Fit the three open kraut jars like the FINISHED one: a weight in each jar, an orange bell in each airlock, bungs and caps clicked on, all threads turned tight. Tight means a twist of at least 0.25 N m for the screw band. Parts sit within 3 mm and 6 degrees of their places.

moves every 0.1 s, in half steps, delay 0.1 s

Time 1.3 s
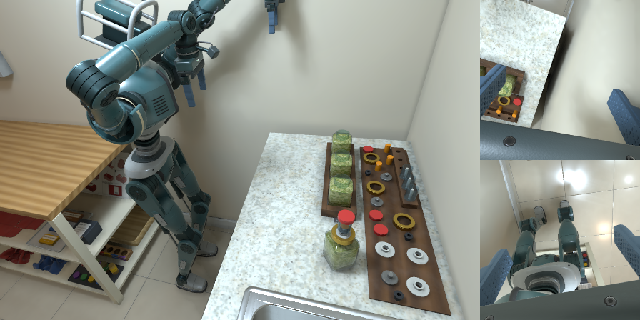C538 R455594457501600500482500402110e412554397 L524571539500600499518501598110e457550539

hold
hold
hold
B502497492
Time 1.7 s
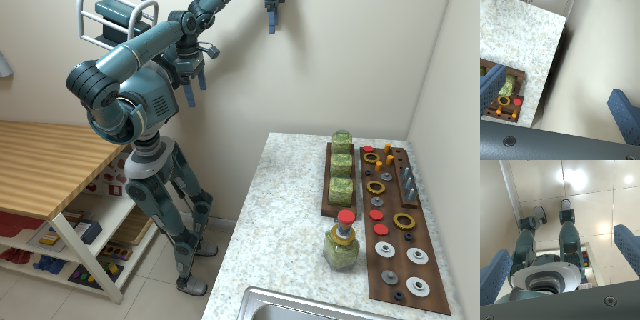C538 R455594458501600500482500402110e412554397 L524571539500600499518501598110e457550539

B506492477
B510486460
B513481446
B516477436
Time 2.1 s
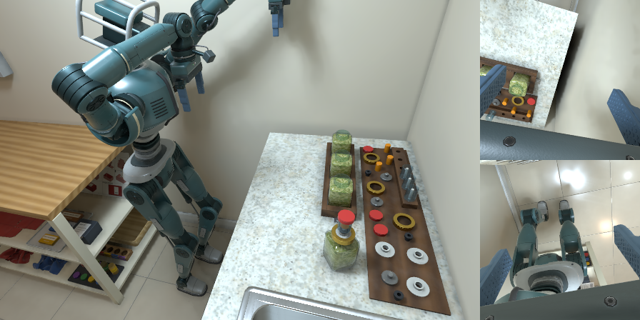C538 R452594448501600500474500404110e406554392 L528571523500600499526501596110e460550531

B517476432
B516476434
B514479441
B512483452
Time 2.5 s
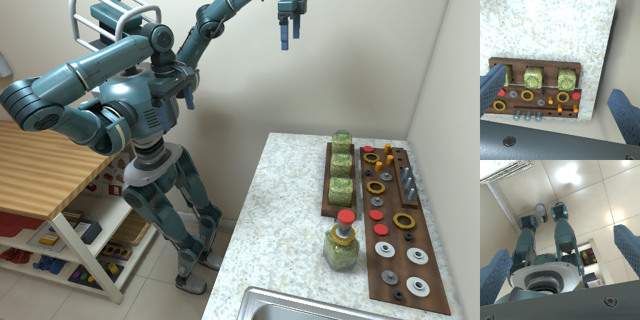C538 R444594423501600500455500411110e388554378 L533571482500600499545501589110e468550505

B508489467
B504495484
B503497490
B507496480
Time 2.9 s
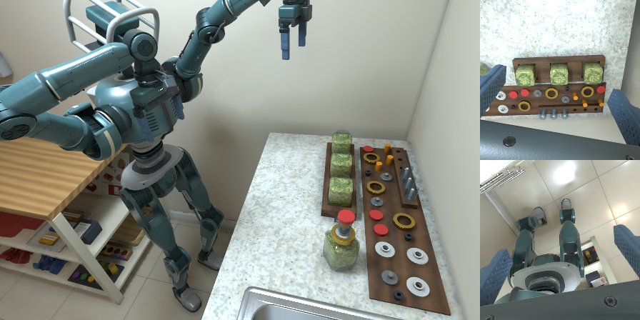C538 R438594413501600500448501415110e377554372 L532571465500600499552500585110e470550489

B513492463
B518487448
B522484438
B523483432
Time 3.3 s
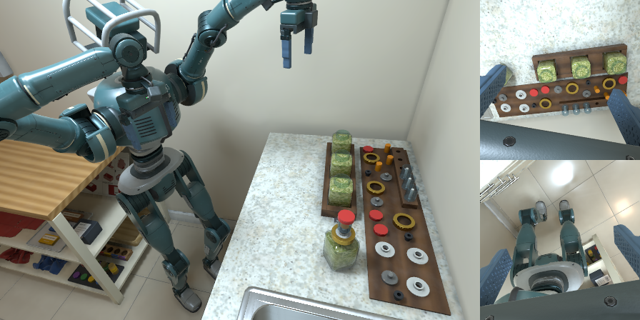C538 R432594402501600500438500422110e368554369 L532571442500600499562501578110e472550476

B523484432
B521485438
B518488449
B513491463
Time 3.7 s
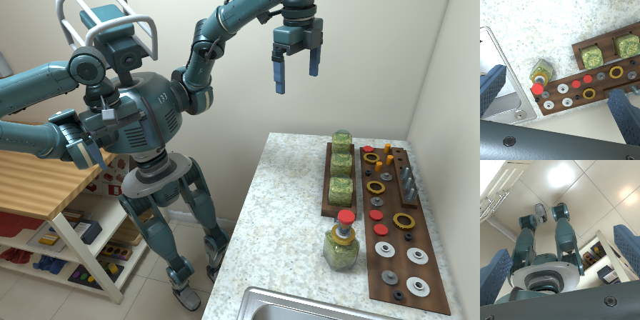C538 R420594386501600500425501433110e349554364 L525571408500600499575501566110e472550449

B507495479
B503498490
B506499485
B514498468
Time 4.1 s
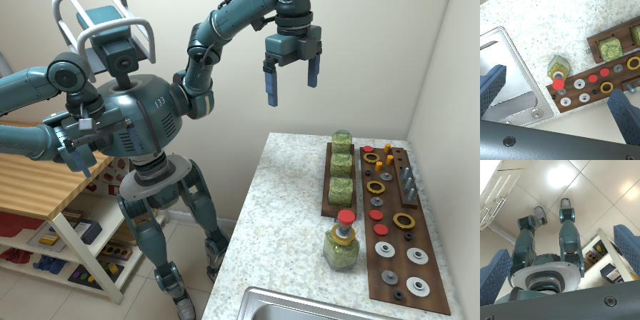C538 R414594379501600500420500440110e342554363 L520571393500600499580501560110e471550438

B521496451
B526494440
B528492434
B529492433
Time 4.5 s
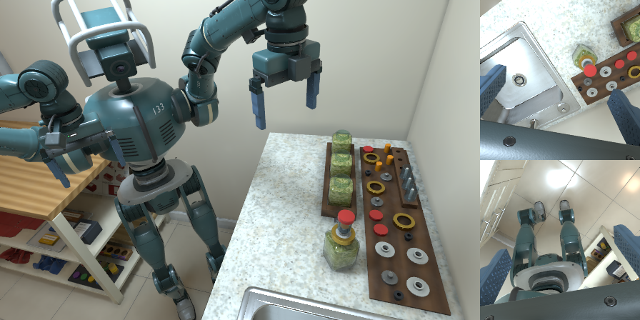C538 R405594368501600500412500452110e333554364 L512571366500600499588501547110e470550422

B527493438
B522495447
B516496461
B509498477
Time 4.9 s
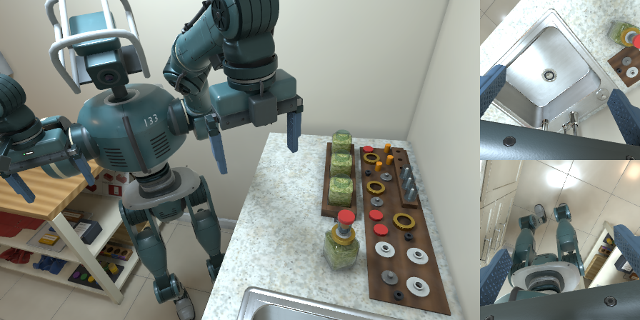C538 R392594358501600500405501468110e319554366 L497571336500600500595501531110e465550398

hold
hold
hold
hold
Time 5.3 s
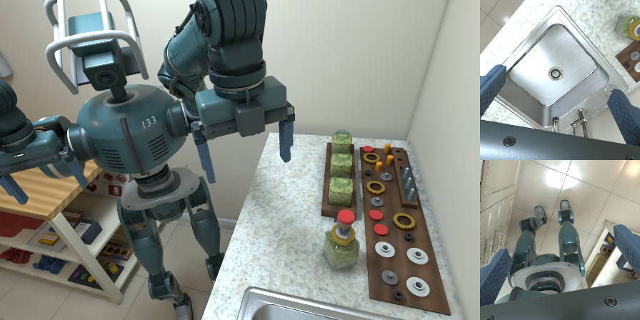C538 R390594357501600500404500471110e316554367 L494571333500600499596501529110e463550393

hold
hold
hold
hold
hold
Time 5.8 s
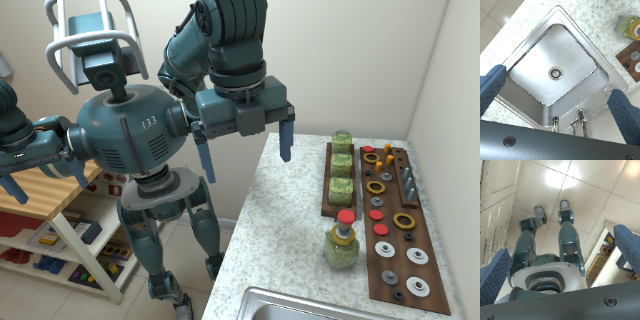C538 R390594357501600499404500471110e316554367 L494571333499600499596501529110e463550393

L504502499
L507504500500498497500
L513506501
L517508500502496496500
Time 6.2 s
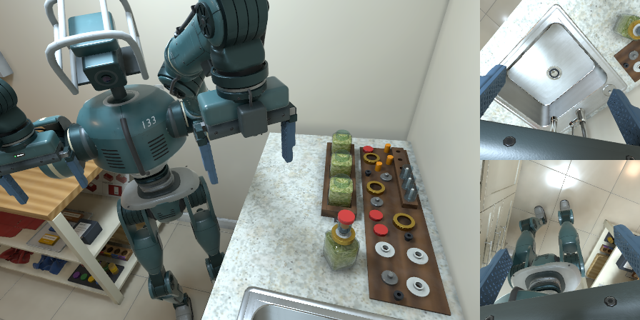C538 R390594357501600500404500471110e316554367 L495572333501600499595500530110e463551393

L522510500502494496500
L524512500501494494500
L530514501501494492500
L533514501503494490500e501514487
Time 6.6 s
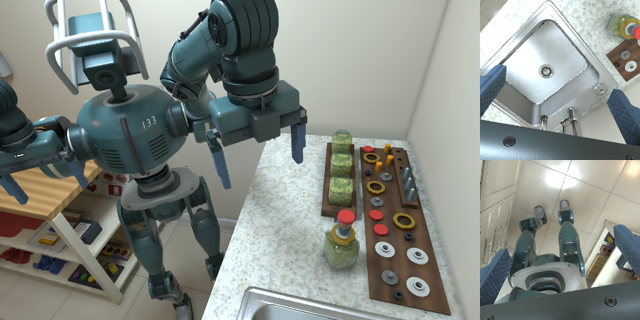C538 R390594357501600500404500471110e316554367 L500574333504600501594496534110e464551392

L538514502503492490500e502516486
L541516503502492489500e502514489
L545516505504492488500e503516490
L547516508504490485500e504516488
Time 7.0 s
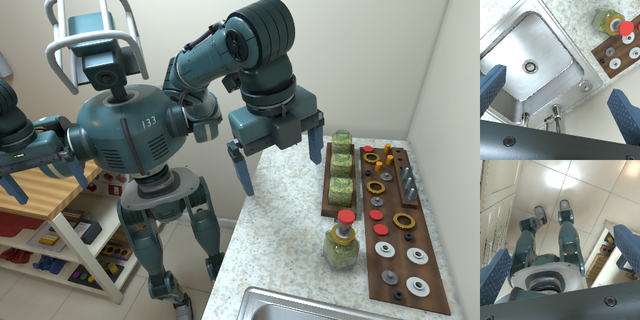C538 R390594357501600500404500471110e316554367 L508577334511599503592489538110e465554389

L551516511504490485500e502518486
L555514513506490484500e502520486
L556512514505490482500e504520485
L558510516505490479500e502522486
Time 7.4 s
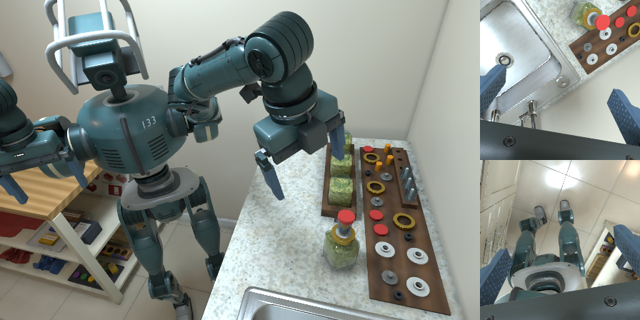C538 R390594357501600499404500471110e316554367 L520580336523597508586476545110e466558387

L559506518507490478500e504524485
L558500520507490475500e503524483
L560498524509490474500e501526484
L557492526510492473500e501528484
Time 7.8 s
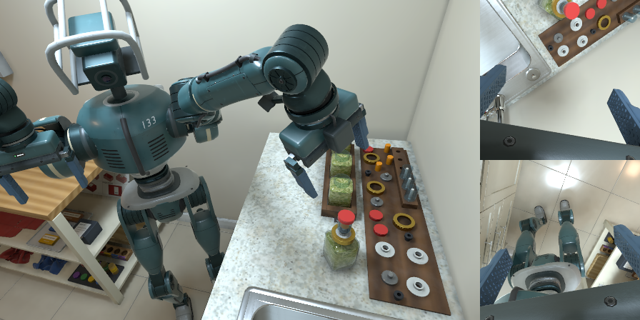C538 R390594357501600499404500471110e316554367 L533581341538591515577460549110e467563383

L556486524509492471500e503530483
L552480525510492469500e500532483
L550474526511494468500e500534483
L544468525513494466500e500534486
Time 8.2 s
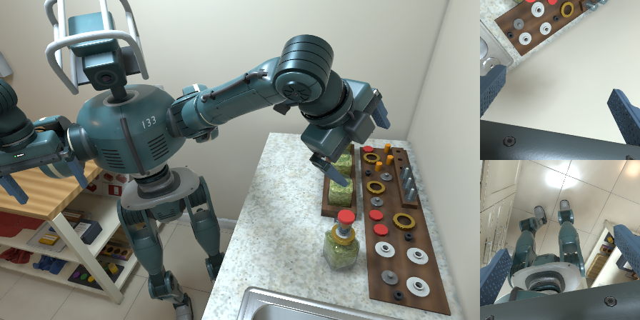C538 R390594357501600500404500471110e316554367 L545578346555580524564441550110e467569380

L538460522515496465500e500536486
L530452518515496462500e500538486
L520446515517498461500e497540485
L511442509519500460500e497542485
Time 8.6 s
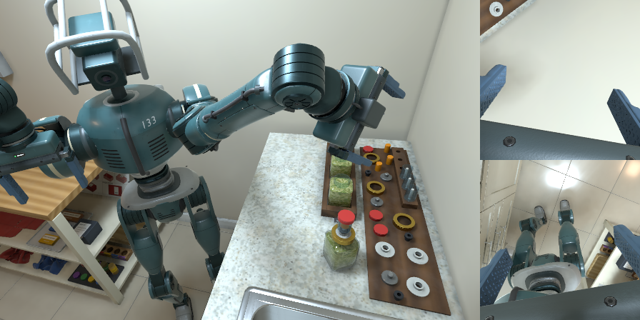C538 R390594357501600500404500471110e316554367 L552570350571562532547424545110e468577377

L502436503520502459500e495544486
L490432497521502456500e495546486
L478428489521504456500e494544487
L463428479523506457500e495548489
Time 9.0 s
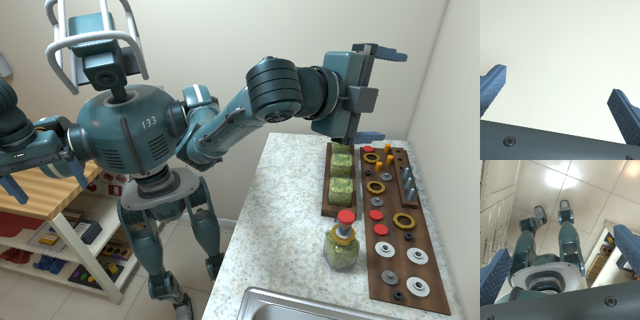C538 R390594357501600500404500471110e316554367 L551554351588529539517406531110e467586374

L449428469525506456500e493548493
L438430460526508453500e494552495
L428432453526512450500e498556494
L423434442528518449500e500560497
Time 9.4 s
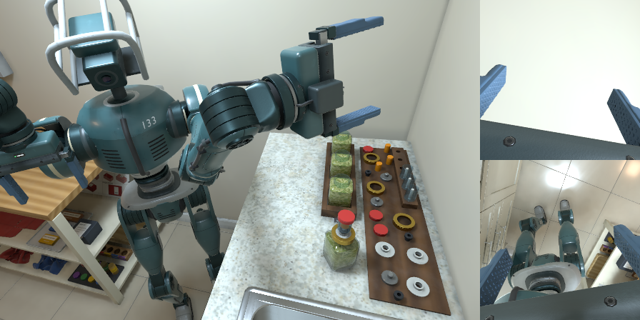C538 R390594357501600500404500471110e316554367 L540539344593491535485402513110e465596372

Re499500498 L424436429528524446500e509558499
L423438415528532439500e524558503
L426442405529540433500e543562509
L435452404529548433500e558558513
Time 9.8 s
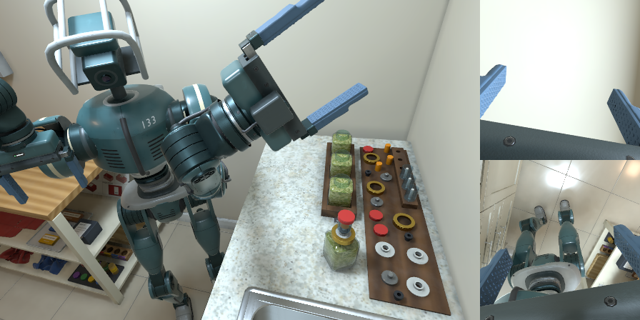C538 R390594357501600499404500471110e316554367 L522525327584447510447415501110e467608372

L446464413527552437500e575548521
L457476428526554443500e591538529
L470486443525554446500e600528538
L484496463526554453500e606518548
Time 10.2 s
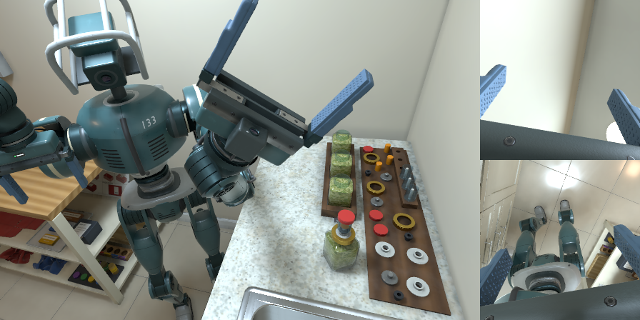C538 R390594357501600499404500471110e316554367 L512519311555420475420441511110e482618376

L493506480526552460500e608508556
L498516494528548466500e605502566
L501528502531546468500e598494571
L499540508535546473500
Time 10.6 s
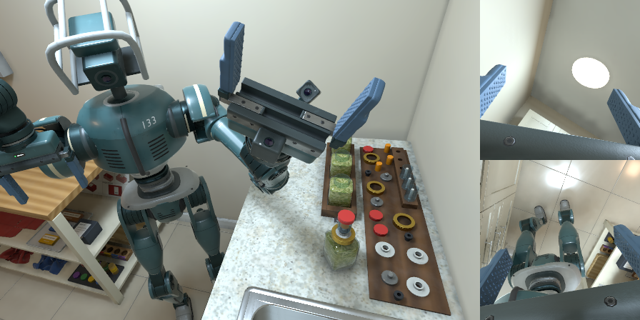C538 R390594357501600500404500471110e316554367 L508522305509419443414465537110e504620387

L496556515540546477500
L493568525544544479500
L493578532548540481500e571482594
L494588541551538486500e564476599
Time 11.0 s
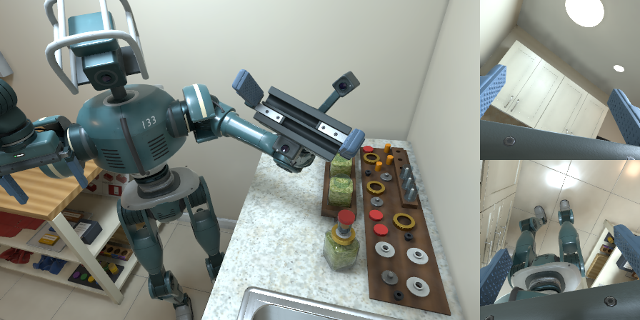C538 R390594357501600500404500471110e316554367 L506536309474441424423464554110e521619404

L497594551554536489500e553476597
L498598560554530489500e543476597
L504598568554524489500
L512598572556518490500
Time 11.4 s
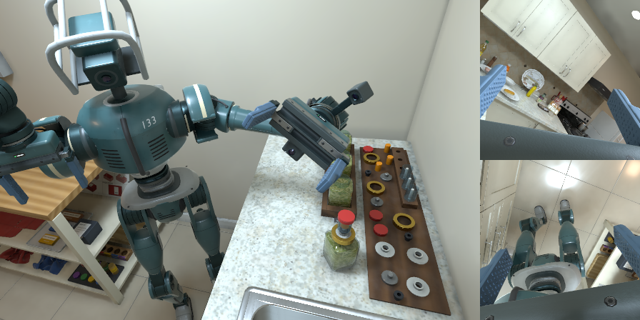C538 R390594357501600500404500471110e316554367 L505556321451476416433449554110e533614425

L524598576557508487500
L538596579555498484500
L551594579553488482500
L563592580553480482500
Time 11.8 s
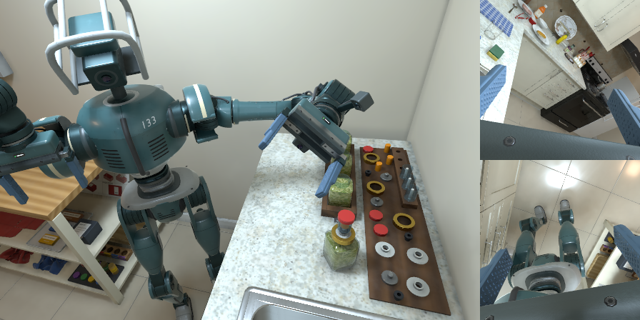C538 R390594357501600500404500471110e316554367 L511578337448516416429437532110e537609445

L578588584552470481500
L589580589549464480500
L594574596545458481500
L595566602542454483500
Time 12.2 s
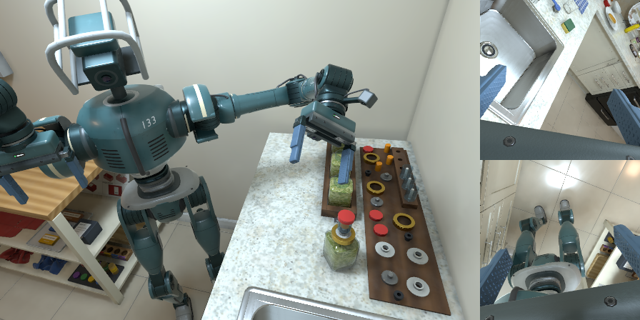C538 R390594357501600500404500471110e316554367 L526594354468549419419441496110e536603464

L594556607540452484500e479488571
L590548611537450486500e476494560
L584540612532450487500e472492561
L576536615531450488500e471494557
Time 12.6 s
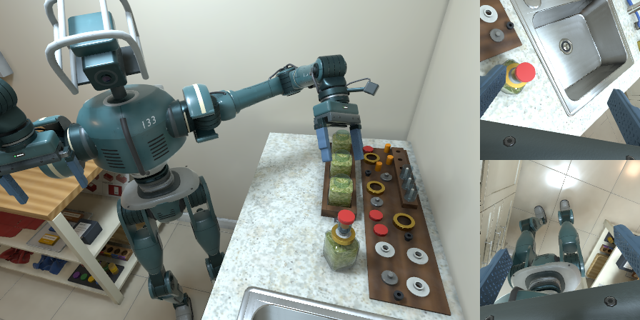C538 R390594357501600500404500471110e316554367 L548608379506575434425461448110e531599480

L567528617526450489500e469494553
L557522614523452491500e468496552
L550518609520454491500e471500542
L542514605519456492500e470498541
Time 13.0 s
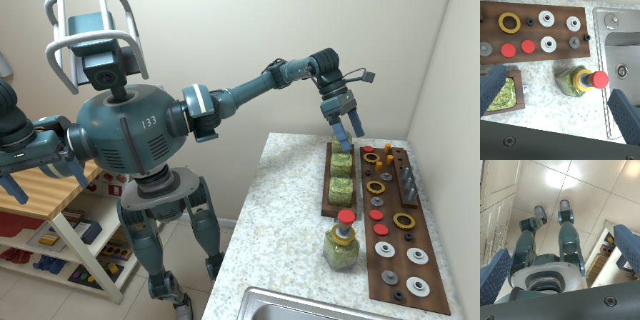C538 R390594357501600500404500471110e316554367 L562614404533584457447479418110e524598493

L534510601514458492500e471498535
L526508594513462494500e473502531
L521506586511464492500e475502527
L515504577510468493500e476500524
